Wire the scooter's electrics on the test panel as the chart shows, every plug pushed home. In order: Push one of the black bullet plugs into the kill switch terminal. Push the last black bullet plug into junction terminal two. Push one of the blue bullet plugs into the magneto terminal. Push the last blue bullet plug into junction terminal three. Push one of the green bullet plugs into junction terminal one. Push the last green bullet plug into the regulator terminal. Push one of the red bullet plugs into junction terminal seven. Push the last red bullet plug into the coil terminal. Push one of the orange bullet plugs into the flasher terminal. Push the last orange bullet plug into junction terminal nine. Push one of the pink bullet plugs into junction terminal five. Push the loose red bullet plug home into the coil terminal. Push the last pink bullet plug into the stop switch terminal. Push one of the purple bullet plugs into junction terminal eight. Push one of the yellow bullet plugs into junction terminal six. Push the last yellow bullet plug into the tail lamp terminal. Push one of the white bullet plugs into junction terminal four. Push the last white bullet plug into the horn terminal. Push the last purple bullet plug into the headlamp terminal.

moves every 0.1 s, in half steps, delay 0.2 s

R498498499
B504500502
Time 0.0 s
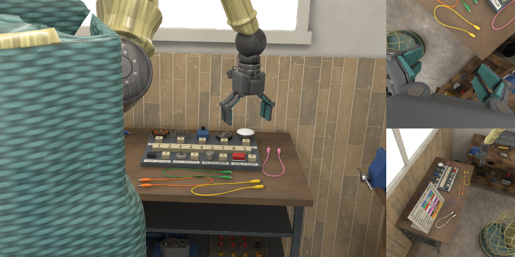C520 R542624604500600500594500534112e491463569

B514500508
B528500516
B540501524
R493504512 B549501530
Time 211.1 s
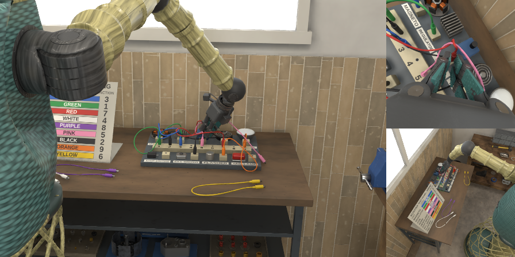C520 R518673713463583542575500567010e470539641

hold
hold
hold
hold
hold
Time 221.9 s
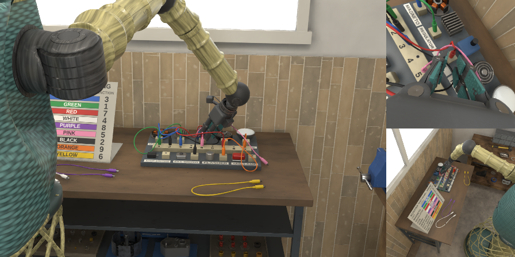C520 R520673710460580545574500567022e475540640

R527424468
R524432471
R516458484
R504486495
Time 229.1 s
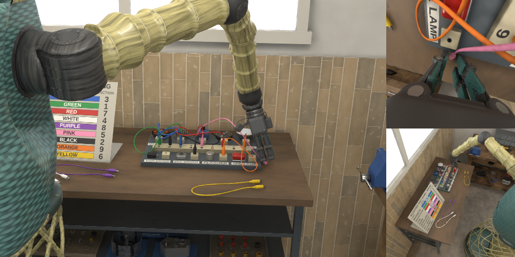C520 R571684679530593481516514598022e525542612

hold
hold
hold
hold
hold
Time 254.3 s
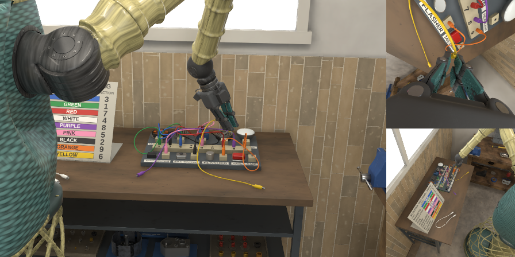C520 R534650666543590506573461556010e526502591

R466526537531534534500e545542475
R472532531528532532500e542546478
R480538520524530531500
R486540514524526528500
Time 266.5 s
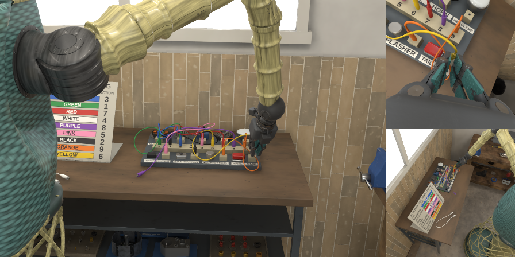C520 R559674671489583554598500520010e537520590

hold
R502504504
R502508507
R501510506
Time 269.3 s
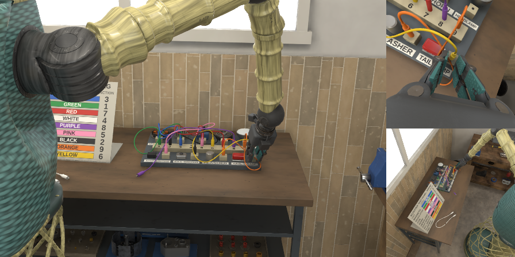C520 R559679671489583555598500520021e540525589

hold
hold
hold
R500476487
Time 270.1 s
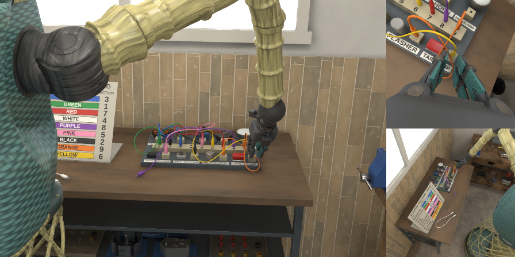C520 R559673667489583555598500521021e540520586

R416442461501490496500e521452416
R420466477501492496500
R438486490500494497500
R447498495498494499500
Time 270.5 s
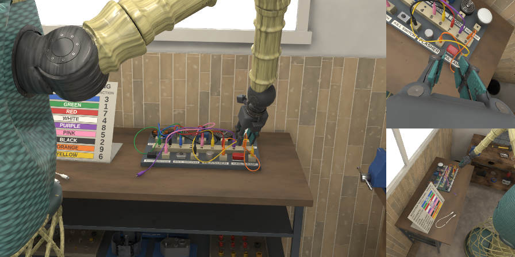C520 R546657657488582555596496527031e543506568

R447498495498494499500
R433496493498494496500e553566424
R407494493497492495500
R389496493496492492500
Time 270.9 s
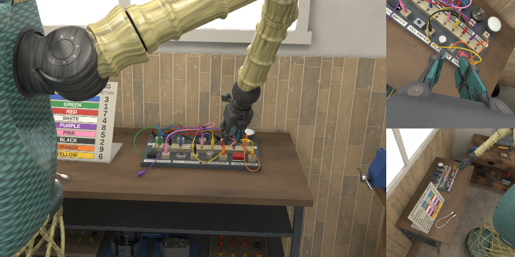C520 R534657656487583554595494531031e553513552

R380498496495494491500
R380498496491494489500
R377496494488492490500
R376498495486494488500
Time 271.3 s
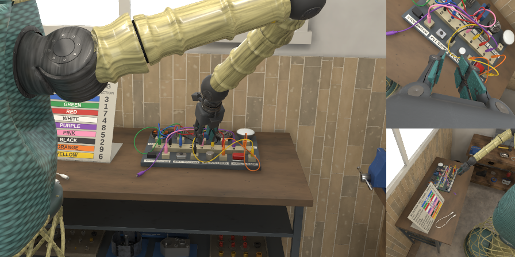C520 R510656655491586550593489536031e561528545

R377498494485494487500
R380500494483494486500
R383498496480496486500
R385498497479496485500
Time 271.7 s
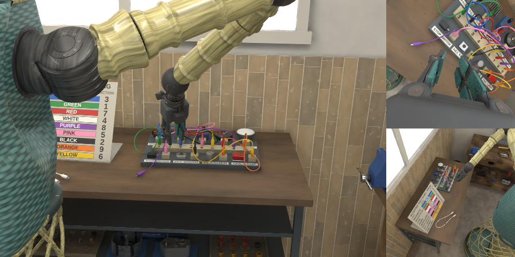C520 R484656654497592540589484542031e552523566

R390498497477494484500
R393498497476494485500
R395498498474496484500e372468607
R393500497471494481500e367482600
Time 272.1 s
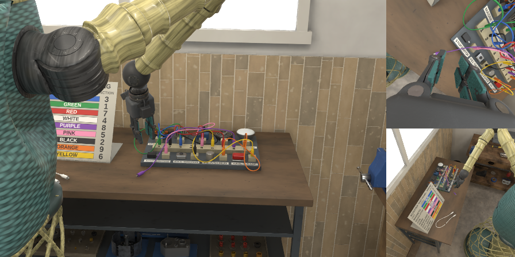C520 R460655654508596525586481548031e530513594

R389500498468494479500e361494595
R383500499465492479500e362508588
R381500499462492476500e360526583
R382502498461490475500e358540577
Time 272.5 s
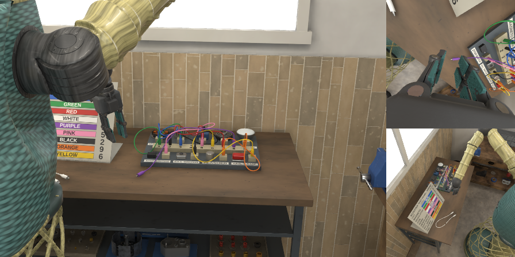C520 R436655653522598504581480555031e501509617

R383506499459490474500e358556569
R383512499457488474500e352574564
R389524498455486473500e349590556
R396538499455486470500e349608546
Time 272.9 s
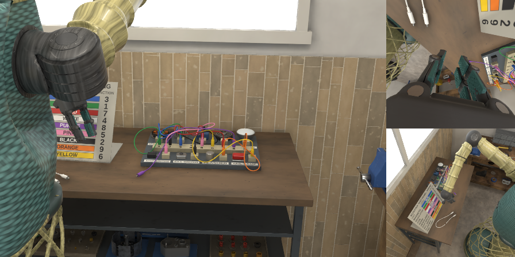C520 R410656653540589478573484567031e470517634

R418562499455484470500e355630536
R440584500458484470500e367646522
R466582500468486476500e413638511
R489564501480490486500e458604504
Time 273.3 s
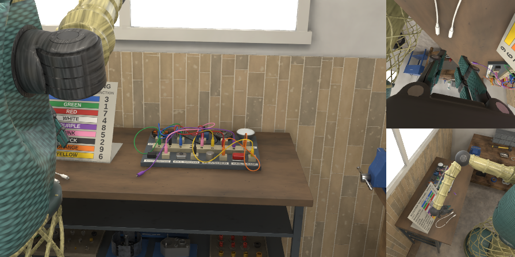C520 R389666653561566456562495578031e437540645

R504536501492494494500
R507514501
hold
R502502501500500500500
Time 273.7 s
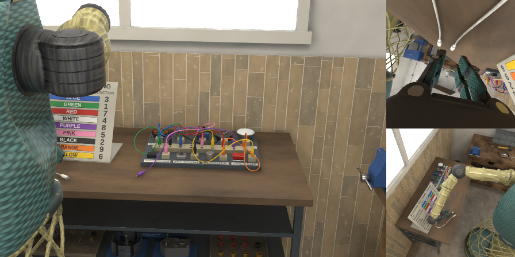C520 R386678653569553451557501582031e424562646

hold
hold
R511504493501502498500
R521512484501504498500
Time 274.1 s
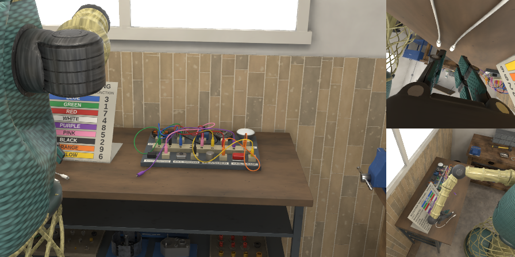C520 R386678653569553451557501582031e424563646

R531518479500506500500
R532520480500506500490
R525522482500504500500e524514502
R515526489
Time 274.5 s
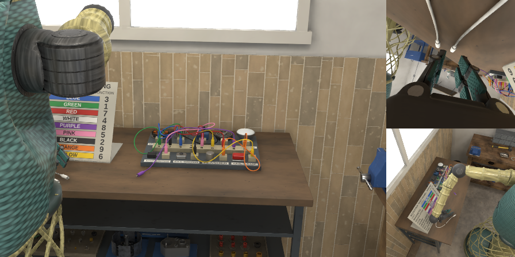C520 R391681650568553449560500580031e427563647

R507522495
R501514498
hold
hold
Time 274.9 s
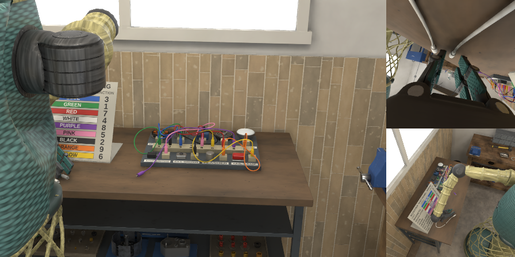C520 R394686648567553448561500579025e430566647

R500500500500500500478
hold
hold
hold
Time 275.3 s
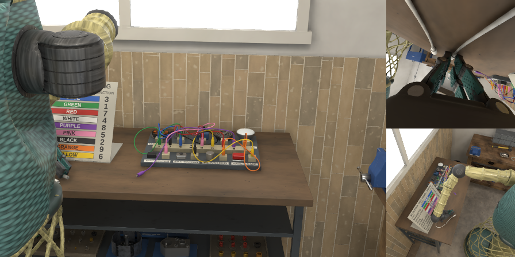C520 R394686648567553448561500579011e430567647

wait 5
R501502498
hold
hold
R500476500
R503446500
R507414501509502495500e518426500
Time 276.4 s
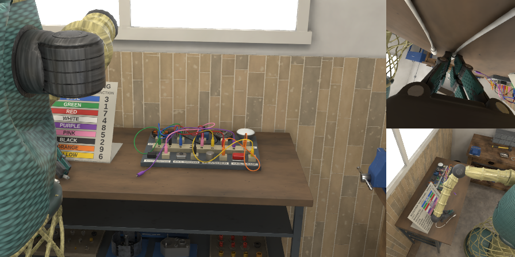C520 R394686648567553448561500579010e430567647

R513396503517502489500e512404495
R523402506529502480500e499394489
R535418508542504475500e489392483
R549434513547504474500e488400480
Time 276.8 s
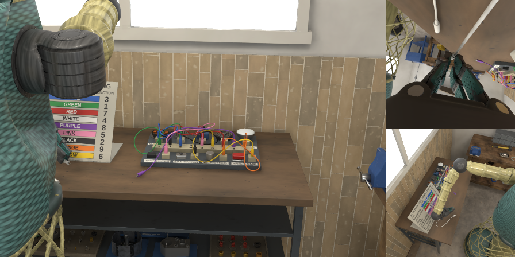C520 R396670648569554452561492579010e433551646

R563446519550504477500e494406476
R576462522552504481500e499416476
R586476525554504485500e504428477
R590486526554504488500e508436478
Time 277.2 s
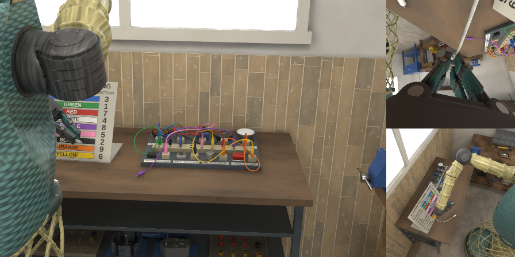C520 R406655651578554469559455568010e431529642

R593494526555502494500e515444479
R598498527557500501500e526444478
R602498528556498508500e536446478
R605498530554498514500e553446477
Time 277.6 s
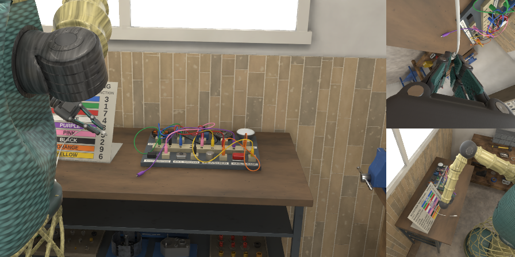C520 R426651656582556489555427541010e433515637

R606498532553498521500e572450474
R608498530549496528500e595452467
R607498527544496534500e615454463
R600498527534496537500e616458459
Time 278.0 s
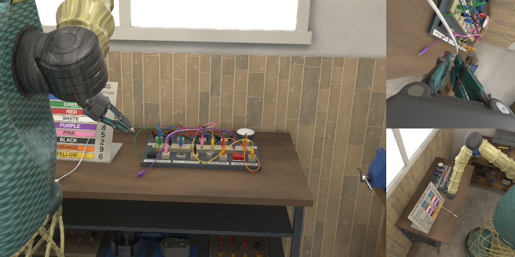C520 R449651663577562514562422510010e444503632

R592498525529494537500
R583500522523494538500
R576504522518494538500
R574508520513496537500
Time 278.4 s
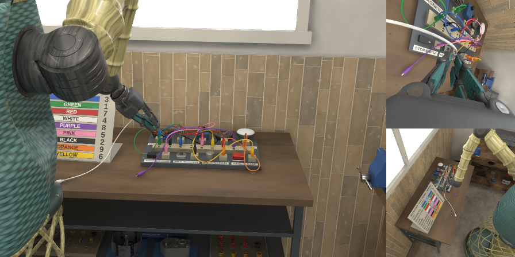C520 R471650668558573535580440493010e470495623

R570516519512496539500
R564526520508494540500
R556536518504492542500
R545544514501494543500
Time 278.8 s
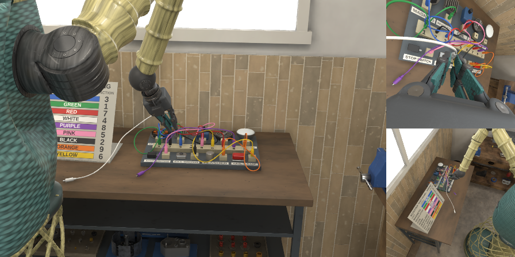C520 R487652672535582545593466490010e503497608

R534550518499494536500
R522554529499496523500e539556496
R514548543501498511500e508548522
R509534552e485530534
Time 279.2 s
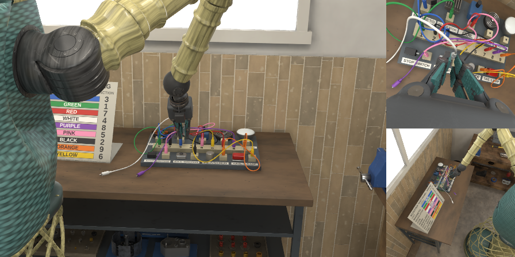C520 R497662676507588547600495494010e526509596

R509522552500500500500e474520538
R513518547
R515516541
R516514537
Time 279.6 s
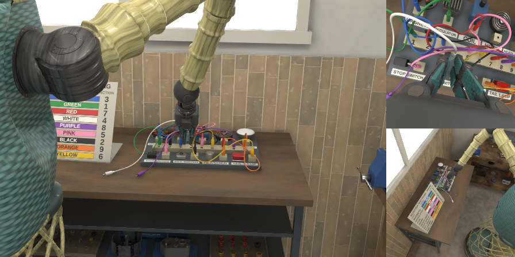C520 R500670686502588547600500495010e524516603

R512510526
hold
R500498503
hold
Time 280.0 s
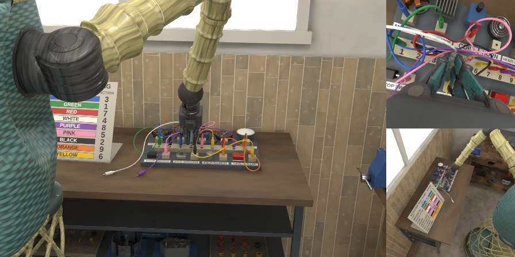C520 R503673694503588547600500495010e520519608

hold
hold
R497508500
R497514500
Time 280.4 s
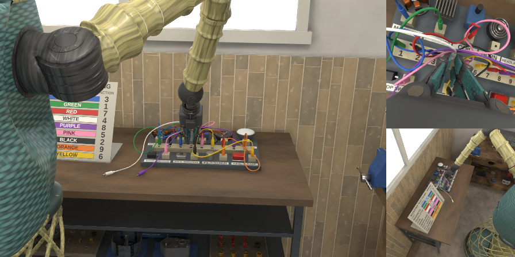C520 R503673694503588547600500495010e520519608

R497516500
R497514500
R497508500
hold
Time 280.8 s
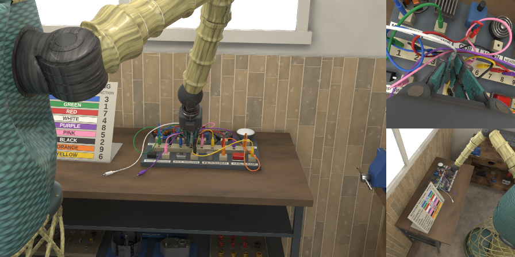C520 R503676694503588547600500494010e521522609

hold
R500504497
R498506496
R498510496
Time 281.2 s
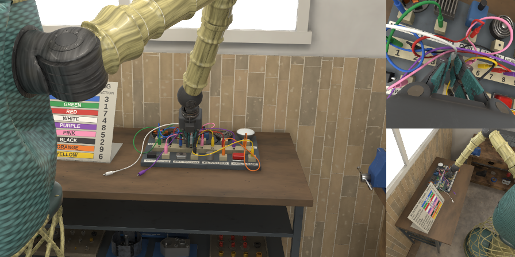C520 R503676694503588547600499494010e522523608

R498512496
R498516496
R500518497
R500520497
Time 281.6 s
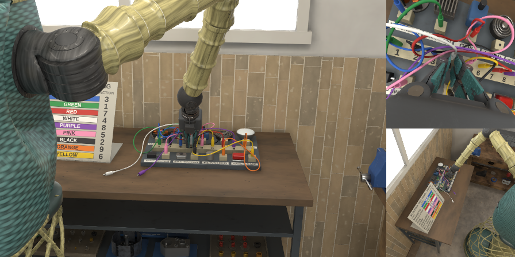C520 R503677694503588548600499494010e524524607

R500522497
R500522497
hold
hold
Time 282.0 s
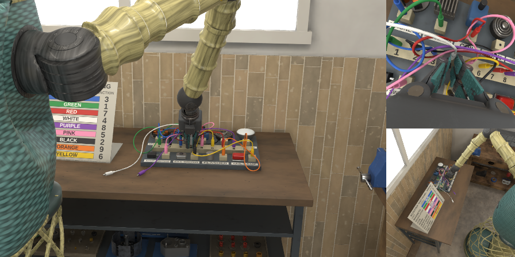C520 R503677694503587549600499494011e526526606

R500514497
R500510497
R499508494
R501510493
